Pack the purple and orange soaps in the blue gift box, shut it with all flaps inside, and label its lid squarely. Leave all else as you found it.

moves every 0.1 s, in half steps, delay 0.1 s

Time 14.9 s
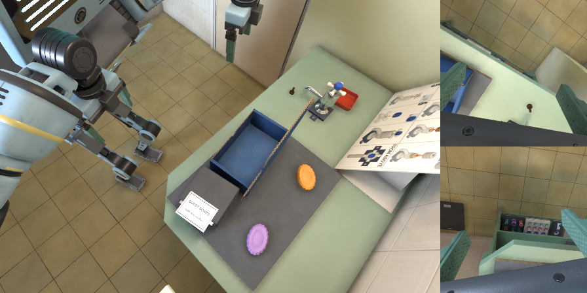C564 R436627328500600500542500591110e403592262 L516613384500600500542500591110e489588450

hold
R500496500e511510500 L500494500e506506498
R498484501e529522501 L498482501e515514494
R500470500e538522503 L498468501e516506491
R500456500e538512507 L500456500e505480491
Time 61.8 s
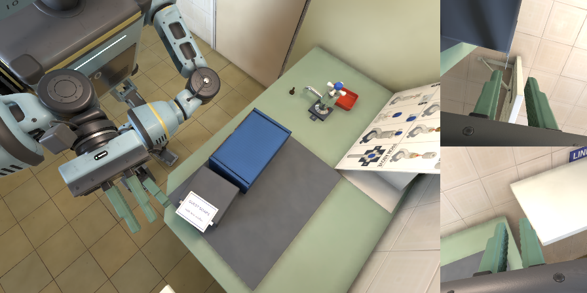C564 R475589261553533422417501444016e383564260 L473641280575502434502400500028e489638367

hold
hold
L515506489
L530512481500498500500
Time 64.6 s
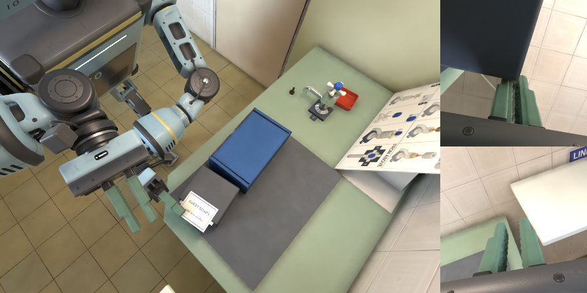C564 R475589261553533422417501444016e383564260 L483644274577500436500400500000e490638367

hold
L499494498
L496488495
L495476494
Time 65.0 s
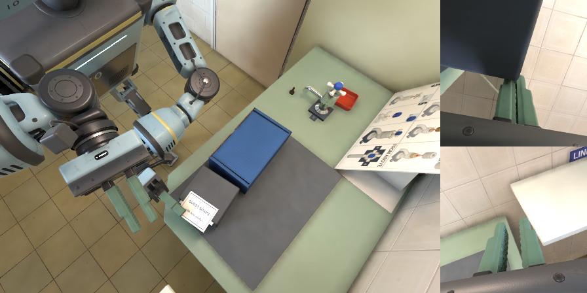C564 R475589261553533422417501444016e383564260 L483644274577501436500400499000e490638367

L494460492e502476489
L491448491
L492458496
L500476500
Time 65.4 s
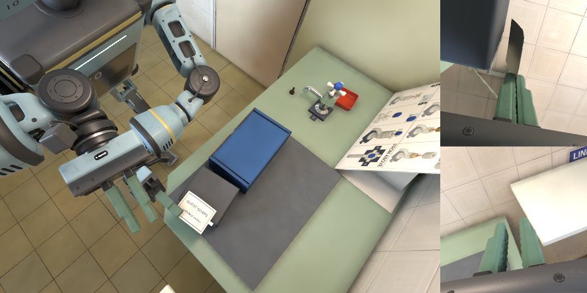C564 R475589261553533422417501444016e383564260 L482636272577501436501400500000e490634365

hold
hold
hold
L518472504521516505500
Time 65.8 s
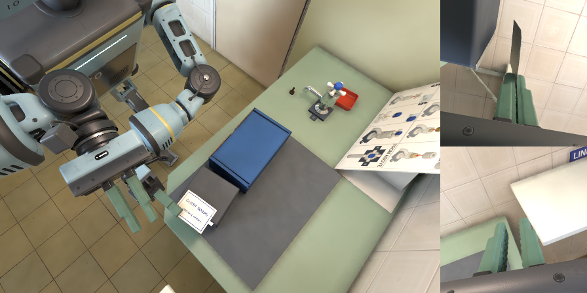C564 R475589261553533422417501444016e383564260 L482634272577500436500400500000e490633365

L540446511540532511500
L550436521545540512500
L545448529543544511500e591438568
L543458536540546511500e586440578
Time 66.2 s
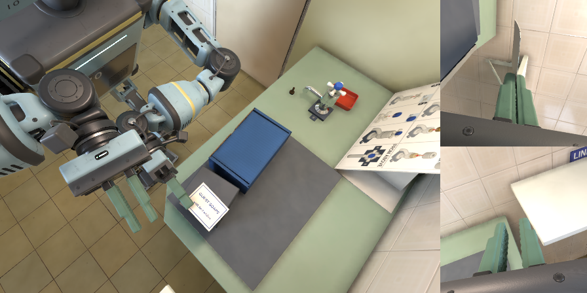C564 R476589261553533422417501444016e383564260 L490624276560524423504404473000e504626373

L544470544537548510500e578446587
L546480553535550511500
L545486559533552511500
L547496565530554511500
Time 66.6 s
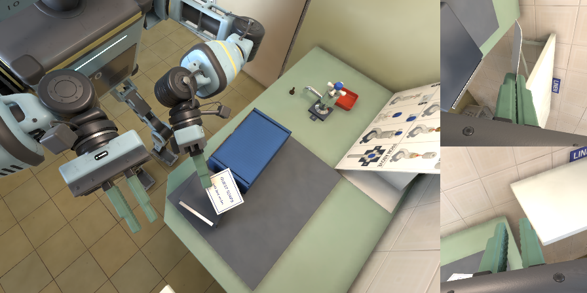C564 R475589261553533422417501444016e383564260 L499618286528549417496415448000e521614391

L547504572528554512500
L548512577527554513500
L546516580524556512500
L545522586522558514500
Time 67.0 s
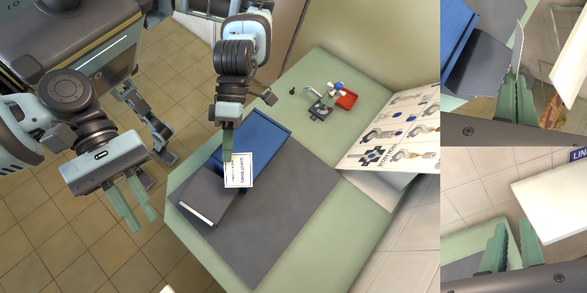C564 R475589261553533422417501444016e383564260 L509618302491566425479425437000e529608412

L545528590519560513500
L545534596519560513500
L542534593517556513500
L525522558510536510500
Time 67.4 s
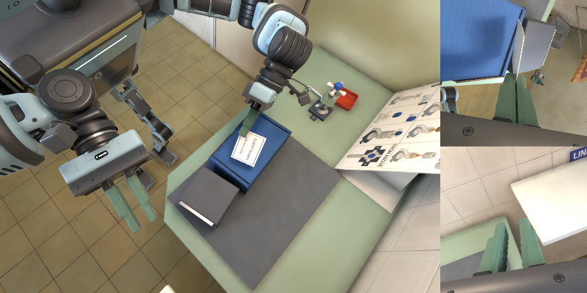C564 R475589261553533422417501444016e383564260 L519624321456572446459431441000e531612421

L508510521
hold
L497502500
L500506500500504497500
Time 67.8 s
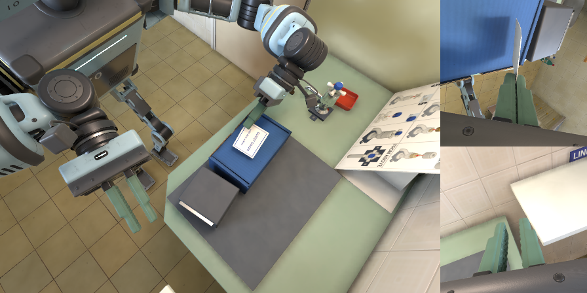C564 R475589261553533422417501444016e383564260 L521626326449572453455431444000e531613422

L505520504495516489500
L512536506488528484500
L515544511489526485500
L516544516493514490500
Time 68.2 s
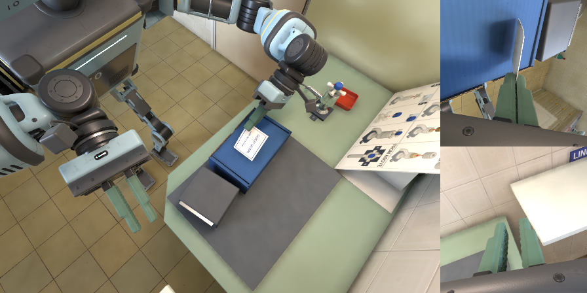C564 R475589261553533422417501444016e383564260 L523631327448573456442432454000e530615421

L516542518498506497500
L512540516
L507526510e499504513
hold
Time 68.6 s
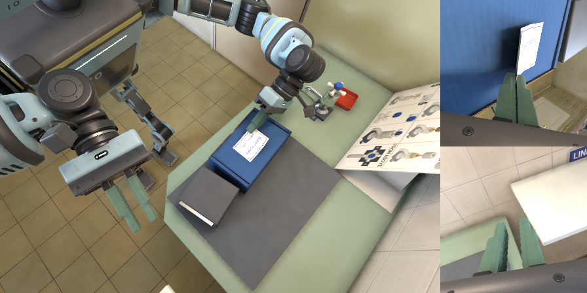C564 R475589261553533422417501444016e383564260 L526640331448574457439433458000e530619424

hold
hold
hold
L500504500
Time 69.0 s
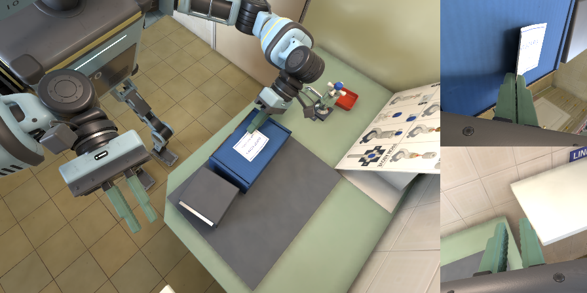C564 R475589261553533422417501444016e383564260 L526640331448574457439433458000e530619425

L501508502
L501512502
L501512502
L501512502
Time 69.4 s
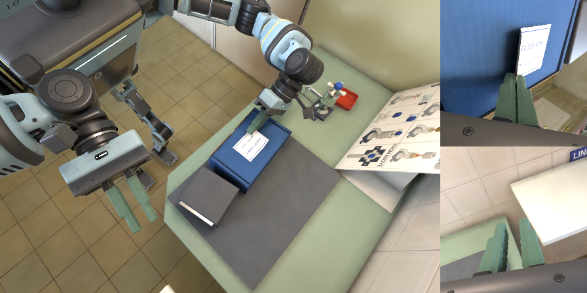C564 R475589261553533422417501444016e383564260 L526642331448574457439433458000e530619425

L500500500
hold
hold
hold
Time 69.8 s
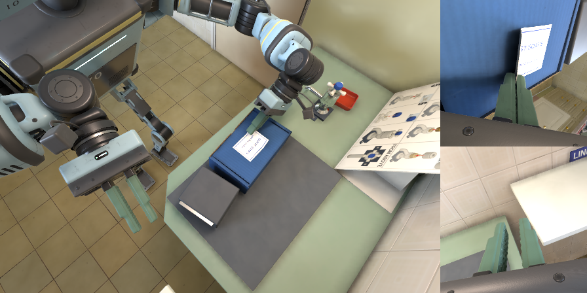C564 R475589261553533422417501444016e383564260 L526642331448574457439433458000e530620425

hold
hold
L501496502
L500492500
L500492500
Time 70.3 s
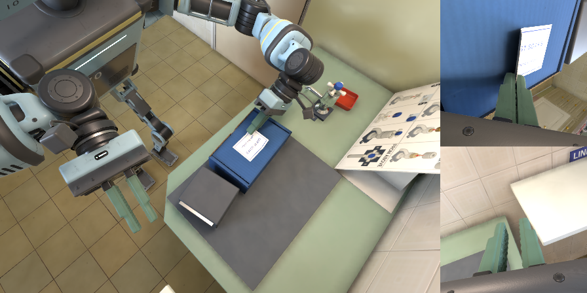C564 R475589261553533422417501444016e383564260 L526642331448574457439433458000e530620425

hold
hold
hold
L502500499499498498513
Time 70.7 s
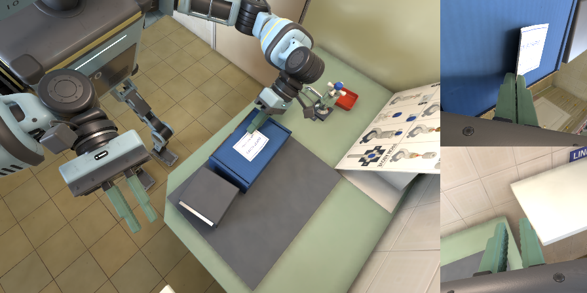C564 R475589261553533422417501444016e383564260 L526641331448574457439433458000e530619425

hold
L500500500500500500500
L500500500
L505498504
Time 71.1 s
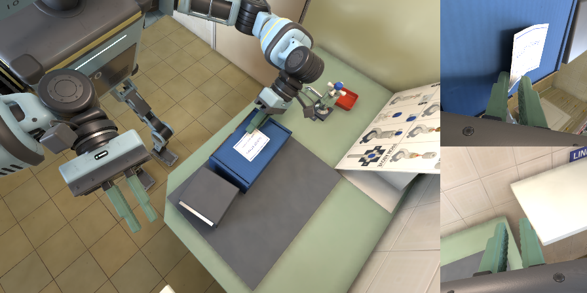C564 R475589261553533422417501444016e383564260 L526641331448574457439433458013e530619425

L512494513
L518492522
L523492525
L523494515506494495500
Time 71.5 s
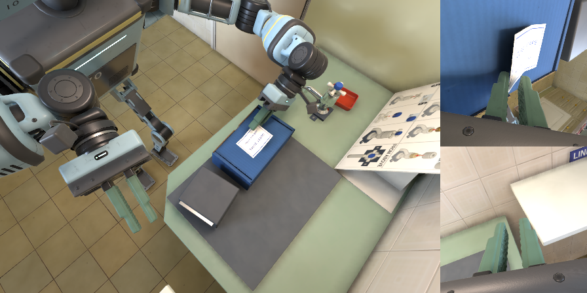C564 R475589261553533422417501444016e383564260 L529639334448574457439433458013e530619427

L519494496519486486500
L515492479530480481500
L515490472532476479500
L512492479524480482500
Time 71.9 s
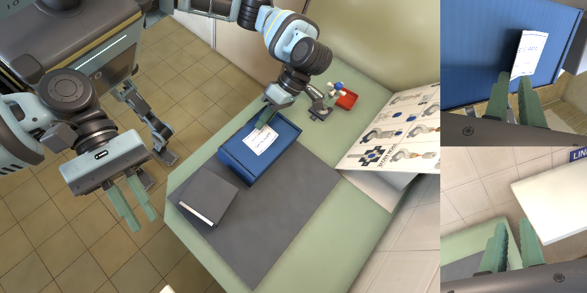C564 R475589261553533422417501444016e383564260 L533638333461585464438447442013e531614424

hold
L502500499503498498500
hold
hold
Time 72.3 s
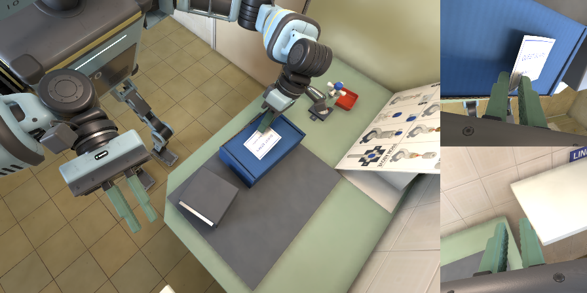C564 R475589261553533422417501444016e383564260 L534637331468590469440456434013e530610419

hold
L497498500487502509500e502506516
L496496498477502519500
L499496498473502524500
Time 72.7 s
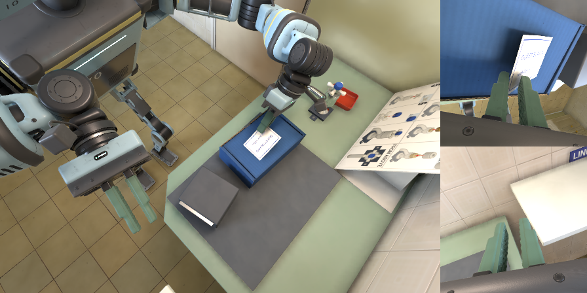C564 R475589261553533422417501444016e383564260 L534637331464586464441449437013e530610420

L498496497472502525500
L498496497472502523500
L499496498475502520500
L499496498482502516500
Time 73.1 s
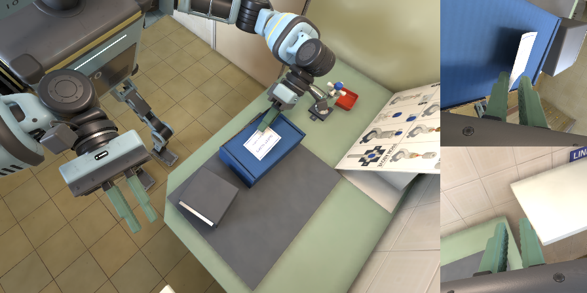C564 R475589261553533422417501444016e383564260 L533636330450570449451428450013e530617425

L497496500488502511500
hold
L500500500497500502500
hold
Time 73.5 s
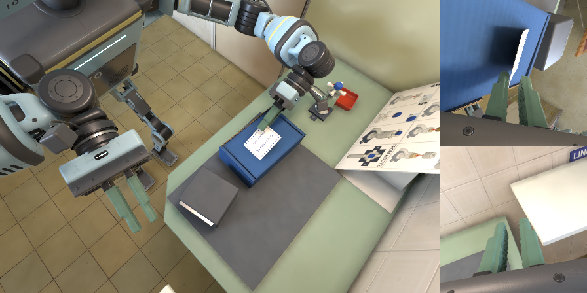C564 R475589261553533422417501444016e383564260 L533635330445562444455422457013e529621427

hold
L500500500500500500497
hold
L500500500500500500497
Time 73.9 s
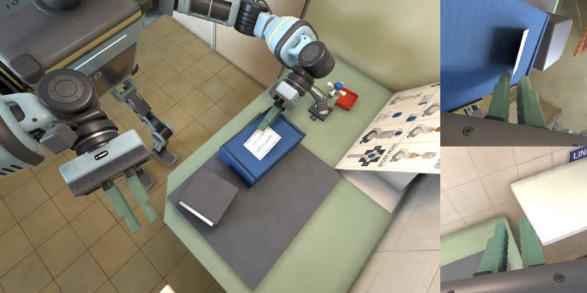C564 R475589261553533422417501444016e383564260 L533635330444561444456421457010e529621427

hold
L500500500500500500497
hold
hold
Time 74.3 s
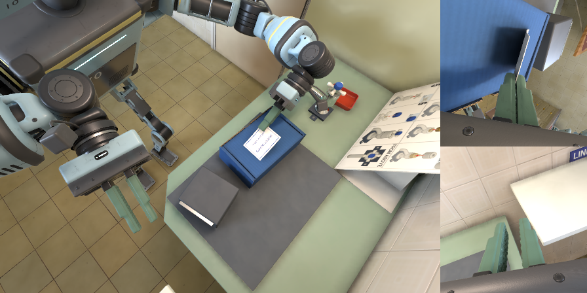C564 R475589261553533422417501444016e383564260 L533635330444561444456421457000e529622427

L502502503502506499500
L506504505503510498500
L507508507505506494500
L509512509507502493500
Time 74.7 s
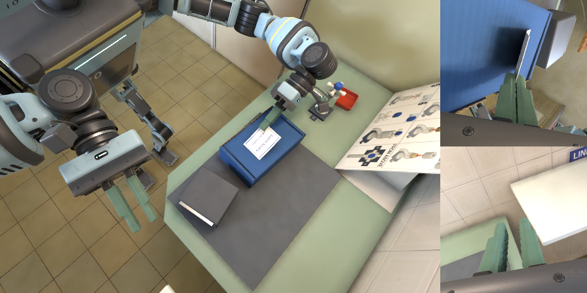C564 R475589261553533422417501444016e383564260 L534636331443563447453422458000e529621425

L509514509507500493500
L506514505505500494500
L505514504504500495500
L502514503504500495500
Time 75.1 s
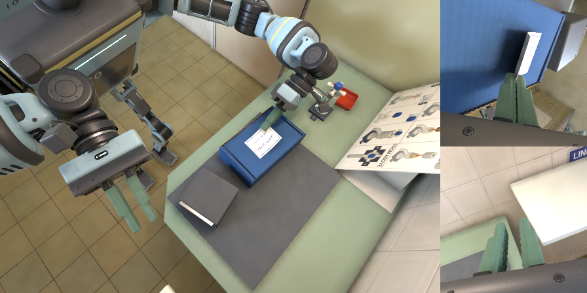C564 R475589261553533422417501444016e383564260 L535639332446568450449427455000e529620425

L501512502e502496503
L501508502
L500504500
hold
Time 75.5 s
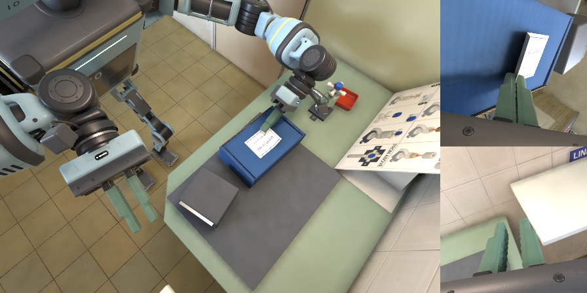C564 R475589261553533422417501444016e383564260 L536641332448570451448428454000e530620426

hold
L500500500500500500513
hold
hold
